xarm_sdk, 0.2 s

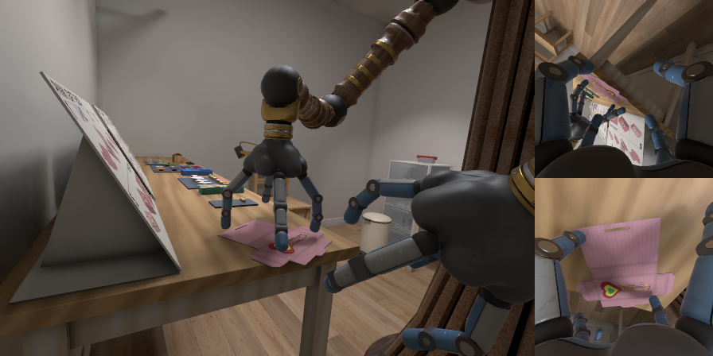R 617 -136 31, 0 -1 -100, -96 29 0, 171, tips 0 -96 179, 146 0 158, 0 95 179, -143 0 160. L 567 117 49, 8 -71 -70, -8 69 -72, 140, tips 0 80 179, 80 0 179, 0 -80 179, -80 0 179. Camera 841 352 211, -39 -91 -15, -92 38 7
right.set_servo_cartesian([616.8, -135.9, 31.2, -180.0, -0.4, -106.8])
right.set_gripper_position(745)
right.move_thumb(0.0, -95.5, 178.9)
right.move_index(145.6, 0.0, 157.6)
right.move_middle(-0.1, 95.2, 179.1)
right.move_ring(-143.4, 0.0, 159.9)
left.set_servo_cartesian([566.7, 117.4, 49.5, -134.3, 0.0, -173.6])
left.set_gripper_position(609)
left.move_thumb(0.0, 80.2, 179.2)
left.move_index(80.0, 0.0, 178.8)
left.move_middle(-0.1, -79.5, 178.7)
left.move_ring(-79.8, -0.2, 178.8)

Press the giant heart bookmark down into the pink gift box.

right.set_servo_cartesian([617.5, -136.2, 20.3, -179.9, -0.4, -106.8])
right.set_gripper_position(746)
right.move_thumb(0.0, -95.7, 178.9)
right.move_index(145.7, 0.0, 157.5)
right.move_middle(-0.1, 94.8, 178.9)
right.move_ring(-146.9, 0.0, 156.5)
left.set_servo_cartesian([566.9, 117.3, 49.4, -134.3, 0.0, -173.6])
left.move_index(80.3, -0.1, 178.8)
left.move_middle(0.8, -79.8, 178.7)
left.move_ring(-80.0, -0.5, 178.8)
